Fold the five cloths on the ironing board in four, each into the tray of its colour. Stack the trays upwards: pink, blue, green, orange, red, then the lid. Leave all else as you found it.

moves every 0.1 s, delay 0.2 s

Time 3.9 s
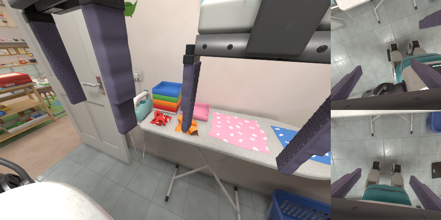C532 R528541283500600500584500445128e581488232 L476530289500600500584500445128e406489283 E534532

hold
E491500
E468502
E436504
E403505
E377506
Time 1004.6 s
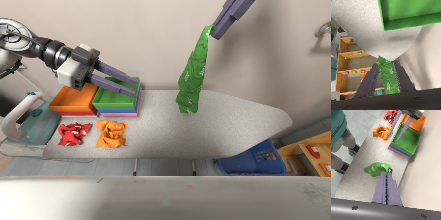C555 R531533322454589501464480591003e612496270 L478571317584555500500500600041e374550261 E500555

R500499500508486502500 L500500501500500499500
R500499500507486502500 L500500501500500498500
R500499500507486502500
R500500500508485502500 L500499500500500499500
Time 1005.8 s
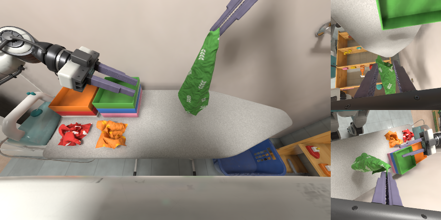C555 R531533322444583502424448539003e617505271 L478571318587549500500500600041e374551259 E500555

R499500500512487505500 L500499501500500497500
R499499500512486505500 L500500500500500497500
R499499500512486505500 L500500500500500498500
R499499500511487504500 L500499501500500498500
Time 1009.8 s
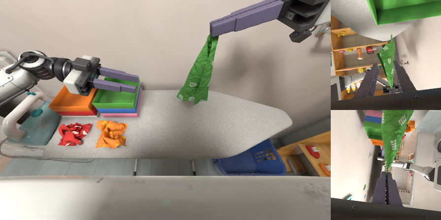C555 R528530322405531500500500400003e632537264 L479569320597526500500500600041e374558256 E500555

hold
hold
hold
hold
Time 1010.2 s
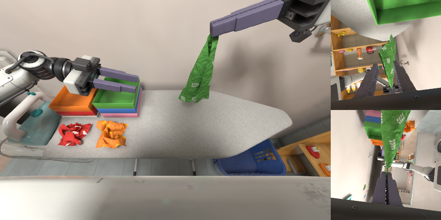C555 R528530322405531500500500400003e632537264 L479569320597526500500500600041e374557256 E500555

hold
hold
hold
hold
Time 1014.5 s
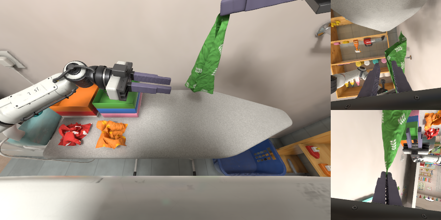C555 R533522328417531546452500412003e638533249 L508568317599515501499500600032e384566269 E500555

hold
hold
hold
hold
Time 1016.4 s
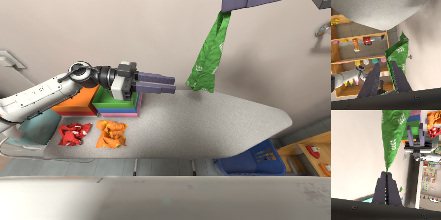C555 R533521328417531547451500413003e638533249 L512568317599514501499503600032e386566272 E500555

L514501500496500500492
L515501500496500500500
L515502500496499500500
L515502499496499500500
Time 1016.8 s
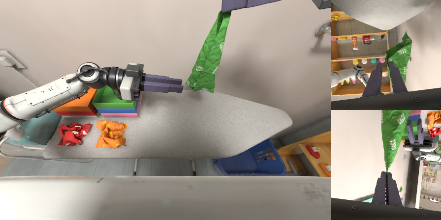C555 R533521328417531547451500413003e638533249 L519568317599514500499509600021e390566276 E500555

L515502499497499500500
L515502500
L514502500500500500497
L513502500
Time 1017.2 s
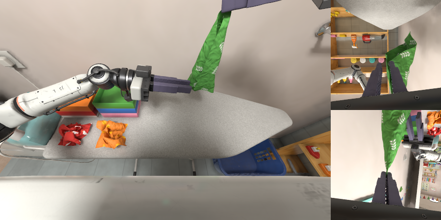C555 R533521328417531547451500413003e638533249 L526569317599514501497514599021e394566280 E500555

L512502500
L512502500
L510501500
L506501499
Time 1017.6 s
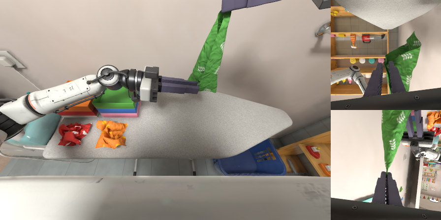C555 R533521328417531547451500413003e638533249 L531570317599514501498514599018e397567283 E500555

hold
hold
hold
hold
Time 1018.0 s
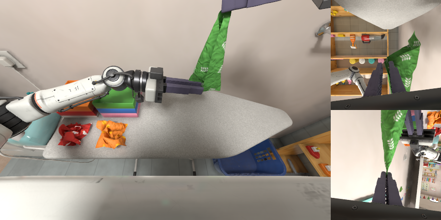C555 R533521328417531547451500413003e638533249 L533570317599514501498513599018e398567284 E500555

hold
hold
hold
hold
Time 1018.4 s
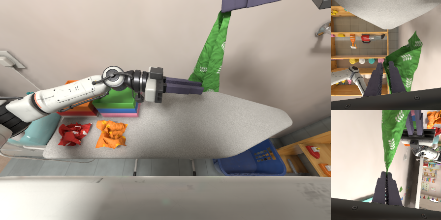C555 R533521328417531547451500413003e638533249 L533570317599514501498513599018e398567284 E500555

hold
hold
hold
hold
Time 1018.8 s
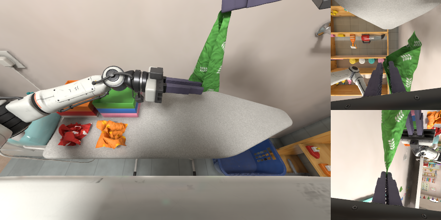C555 R533521328417531547451500413003e638533249 L533570317599514501498513599018e398567284 E500555

L500499498
L501499496
L501499495
L502500495
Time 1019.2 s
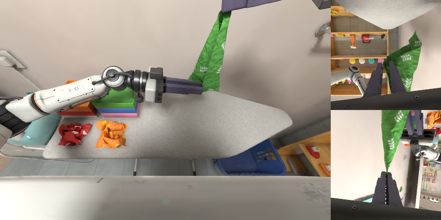C555 R533521328417531547451500413003e638533249 L533570316599514501497514599018e398566284 E500555

L502500494500500500497
L502499494500500500496
L503499494
L503500495
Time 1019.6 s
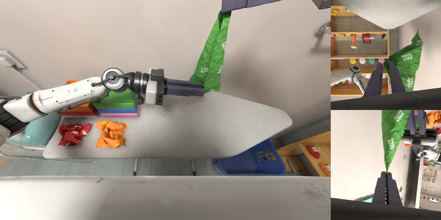C555 R533521328417531547451500413003e638533249 L534570314599514501497514599014e398565284 E500555

L503500495
L503500496
hold
L501500500500500500503
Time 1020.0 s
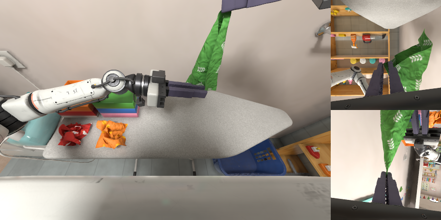C555 R533521328417531547451500413003e638533249 L535570312599514501497514599014e398564284 E500555

hold
L500500500
hold
hold
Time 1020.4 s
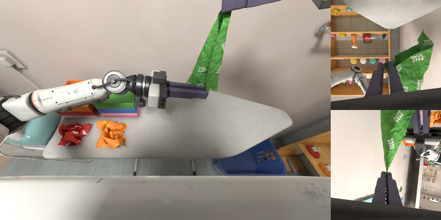C555 R533521328417531547451500413003e638533249 L535570311599514501497514599017e398564285 E500555

L500500500500500500497
hold
hold
hold
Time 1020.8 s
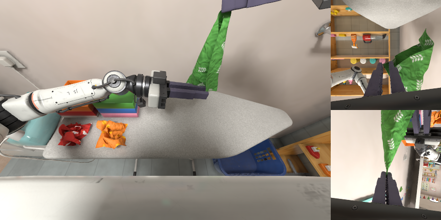C555 R533521328417531547451500413003e638533249 L535570311599514501497514599017e398564285 E500555

hold
hold
hold
hold
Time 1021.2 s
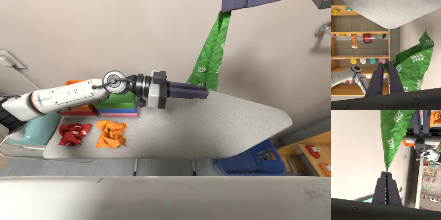C555 R533521328417531547451500413003e638533249 L535570311599514501497514599014e398564285 E500555

L496499501500500500504
L493499501500500500506
L491499501
L490499502
L490499503
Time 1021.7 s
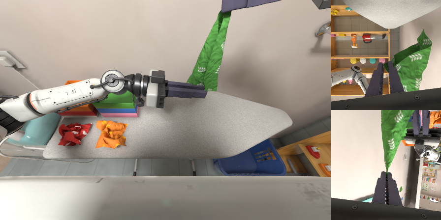C555 R533521328417531547451500413003e638533249 L533570312599514501497514599014e396565283 E500555

L490500504
L490499504
L491499504
L492500504
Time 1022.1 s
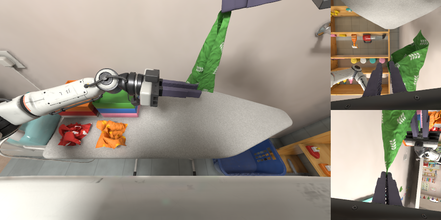C555 R533521328417531547451500413003e638533249 L529569313599514501497514599020e394566280 E500555

L493500504
L496500502
hold
hold
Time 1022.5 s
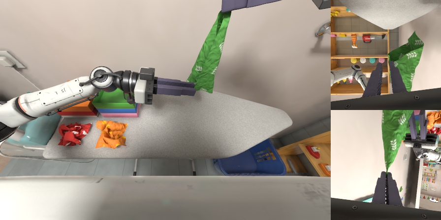C555 R533521328417531547451500413003e638533249 L525569315599514501497514599020e393566279 E500555

hold
hold
hold
hold
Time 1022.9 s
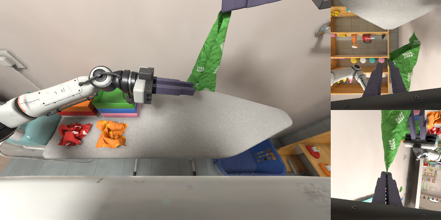C555 R533521328417531547451500413003e638533249 L525569315599514501497514599020e393566279 E500555

hold
hold
hold
hold
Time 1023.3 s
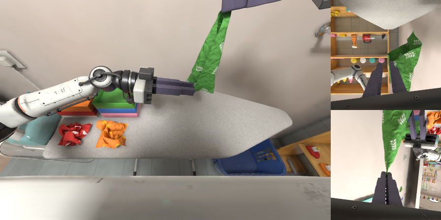C555 R533521328417531547451500413003e638533249 L525569315599514501497514599020e393566279 E500555

hold
hold
hold
hold
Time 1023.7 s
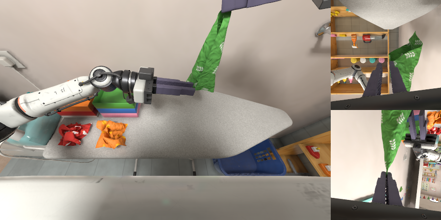C555 R533521328417531547451500413003e638533249 L525569315599514501497514599020e393566279 E500555

hold
hold
hold
hold
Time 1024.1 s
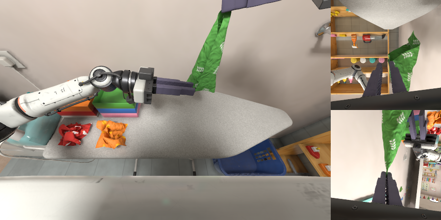C555 R533521328417531547451500413003e638533249 L525569315599514501497514599020e393566279 E500555

hold
hold
hold
hold
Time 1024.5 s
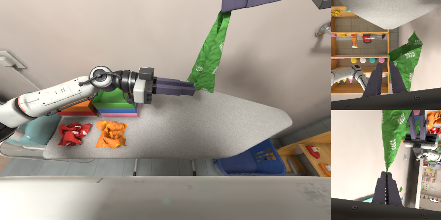C555 R533521328417531547451500413003e638533249 L525569315599514501497514599020e393566279 E500555

L504500502
L508500503500500500497
L511501502
L512502501
L513501500
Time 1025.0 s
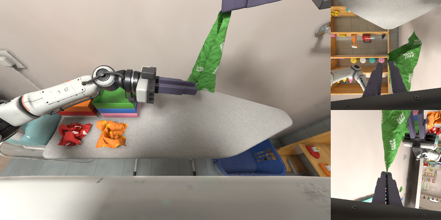C555 R533521328417531547451500413003e638533249 L529569316599514500498514599020e395566281 E500555

L513501500e508495509
L513501499
L513501499
L512501500
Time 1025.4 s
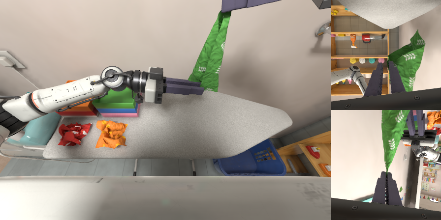C555 R533521328417531547451500413003e638533249 L534570315599514500498514599017e399565285 E500555

L510501500
L505501499
hold
hold
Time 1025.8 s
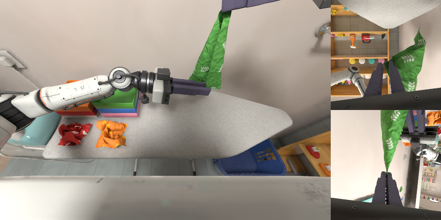C555 R533521328417531547451500413003e637533249 L538570315599514501498514599017e402565287 E500555

L500500500
hold
hold
hold
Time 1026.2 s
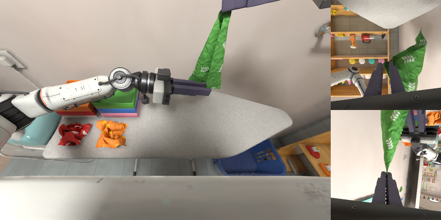C555 R533521328417531547451500413003e638533249 L538570315599514501497514599017e402565287 E500555

hold
hold
hold
hold
hold
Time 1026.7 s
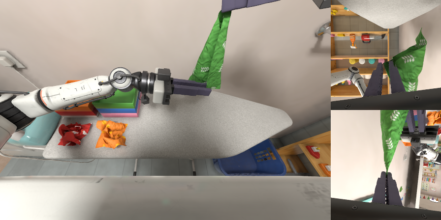C555 R533521328417531547451500413003e638533249 L538570315599514501497514599017e402565287 E500555

L501500503500500500484
L503501506
hold
hold
hold
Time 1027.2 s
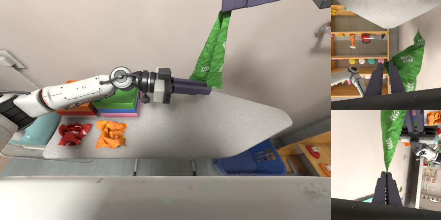C555 R533521328417531547451500413003e637533249 L539570317599514500498514599009e403565287 E500555

hold
hold
hold
hold
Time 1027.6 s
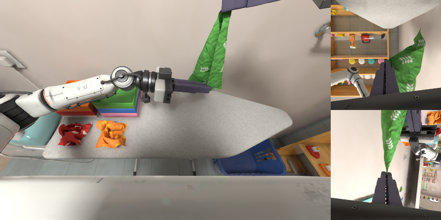C555 R533521328417531547451500413003e638533249 L539570316599514501498514599002e403565288 E500555

hold
hold
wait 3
R500501499500499500500 L493499500501500503500
L486498500502501506500
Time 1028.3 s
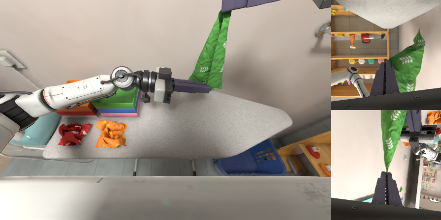C555 R533521328417531547451500413003e638533249 L539570317599514501498514599002e403565288 E500555

R501500499500498500500 L482497501502501507500
R501500499500498500500 L482496500503501507500
R501501499500498500500 L483495500503501508500
R502501499501498500500 L482494500503501509500
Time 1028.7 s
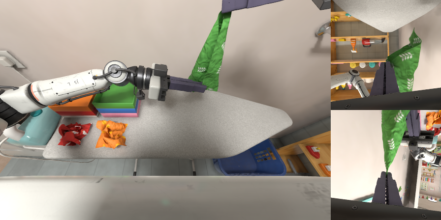C555 R533521327416531545453500412003e638533249 L533569317598522500497511599002e397557287 E500555

R502501499501497500500 L482494500503502509500
R502501499500497500500 L482493501503502509500
R502501499499497500500 L482491501503501509500
R503501499500497500500 L483491501504501509500
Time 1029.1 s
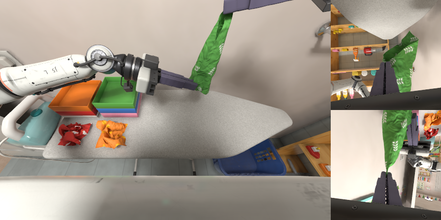C555 R534522327415531542456500410003e638534249 L525567317594534500498506600002e393547285 E500555

R504501499500497500500 L484490501503501511500
R504502499500496500500 L485489501502501513500
R505503498500496500500 L485488502501501515500
R506504498500495500500 L485487502501501516500
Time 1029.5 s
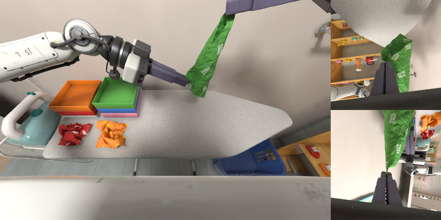C555 R535522326413531538460500408003e638534249 L518562317587549500499501600002e392537284 E500555

R508505498500494500500 L484485502500500517500
R508506498500494500500e501499498 L485484503500500517500e513465503
R508507497500495500500 L486482504500500517500
R508507497500495500500 L486481503500500517500
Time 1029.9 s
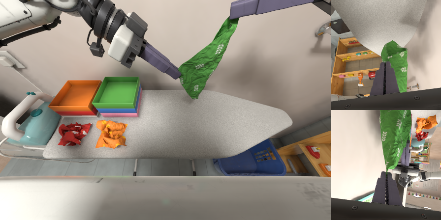C555 R538524326410531531468500405003e638535249 L511556318573568500500500600002e396523286 E500555

R507508497500494500500 L487482503500500517500
R505508498500494500500 L489483504500500517500
R502508498500494500500 L491485503501500517500
R501509498500494500500 L492486502501500517500
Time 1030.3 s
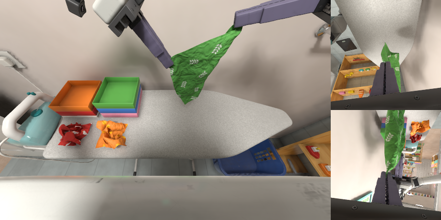C555 R541528324407530522477500403003e638536249 L504547320551586499500501600002e406510288 E500555

R500510498500494499500 L492487502500500517500
R499512498500494499500 L492487502500500517500
R498513498500493500500 L492488502501500516500
R498513498500493500500 L493488502501500516500
